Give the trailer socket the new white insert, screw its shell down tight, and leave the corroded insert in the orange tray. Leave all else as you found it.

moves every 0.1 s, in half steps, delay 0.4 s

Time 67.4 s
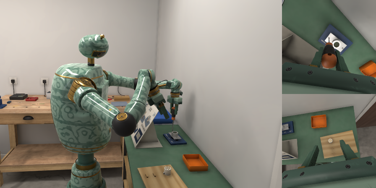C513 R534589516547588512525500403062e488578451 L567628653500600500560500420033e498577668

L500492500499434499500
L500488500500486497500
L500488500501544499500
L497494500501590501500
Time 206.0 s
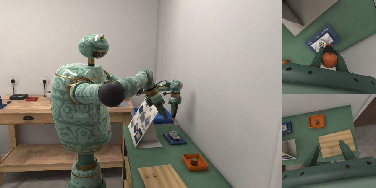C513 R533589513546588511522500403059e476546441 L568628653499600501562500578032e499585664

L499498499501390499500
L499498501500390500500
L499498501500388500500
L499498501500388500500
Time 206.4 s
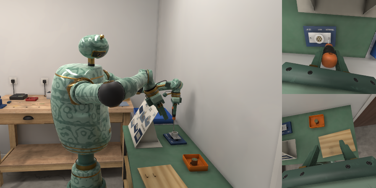C513 R533589513546588511522500403059e476546441 L568628653498600500489500599032e499583665

L499498499500388500500
L499498499500388500500
L499498501500390500500
L499500501500388500500
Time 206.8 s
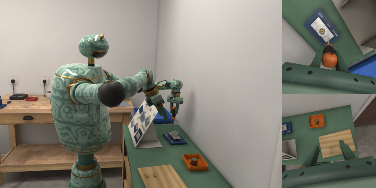C513 R533589513546588511522500403059e476546441 L568628653498600499418499558032e499581667

L499500499500388500500
L499498499501388499500
L499496501501390499500
L499498501499390499500
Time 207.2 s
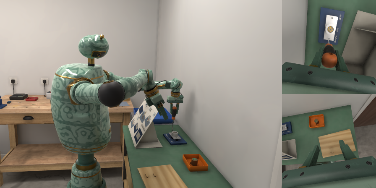C513 R533589513546588511522500403059e476546441 L568628653499600498403499476032e498579669

L500498500499388499500
L500498500500388500500
L499498499500388500500
L497498500501390499500
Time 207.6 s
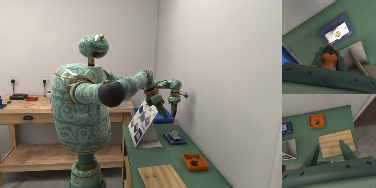C513 R533589513546588511522500403059e476546441 L568628653501600499455500411032e498577670

L499498501501396499500
L500506500499436499500
L500510500
L500508500500498500500
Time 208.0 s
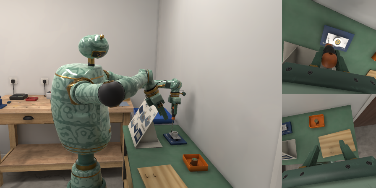C513 R533589513546588511522500403059e476546441 L568628653501600500528499404032e498575671

hold
hold
L499504501500500500500
hold
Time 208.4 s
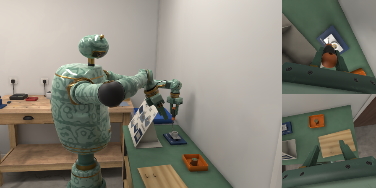C513 R533589513546588511522500403059e476546441 L568629653502600501577499437032e498574671

L497504500
L497506497
L496506496
L493506493
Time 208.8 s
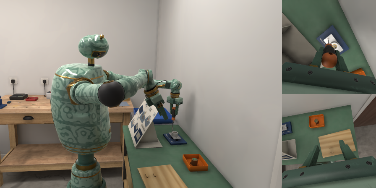C513 R533589513546588511522500403059e476546441 L568629653502600501578499437032e498574671

L491506492
L491506489
L491506489
hold
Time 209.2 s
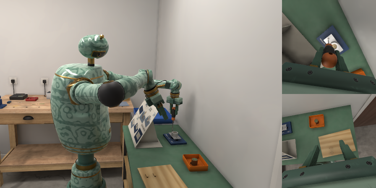C513 R533589513547588511522500403059e476546441 L567629653502600502578499437032e498574671

hold
hold
L499500499
L500492500499500501500
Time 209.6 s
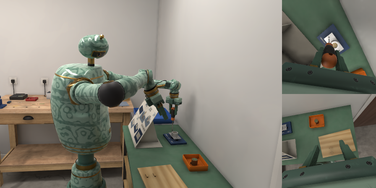C513 R533589513546588511522500403059e476546441 L566629651502600502578499437032e497574672

L501484501499486501500
L500480500500466500500
L497484500500436500500
L496490499503412500500
L497492497503414500500
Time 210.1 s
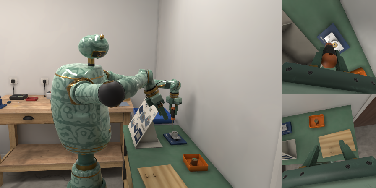C513 R533589513546588511522500403059e476546441 L566628651501600501579500439031e497574672

L497494497501430499500
L497496500500460500500
L499498501500488500500
L500498500
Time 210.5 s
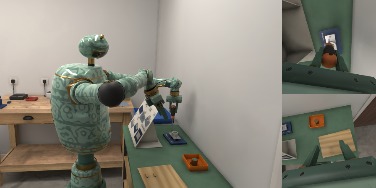C513 R533589513547588511522500403059e476546441 L566625651500600502599500486031e498570672

hold
hold
L502500504
L506502508
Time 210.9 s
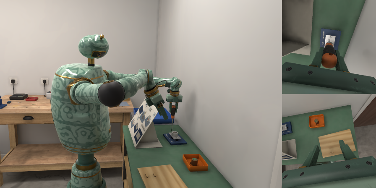C513 R533589513546588511522500403059e476546441 L566625651499600503599500512031e498569672

L507508507
L506512505
L503510503
L500508500500506500500
L497506500500544500500
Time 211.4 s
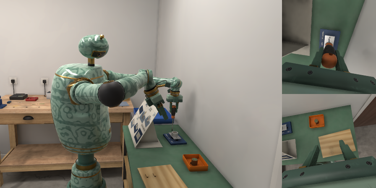C513 R533589513546588511522500403059e476546441 L566625652499600503599500511031e499569671

L499508499500582500500
L499508499499600501500
L499508499499604501500
L497508500499602501500
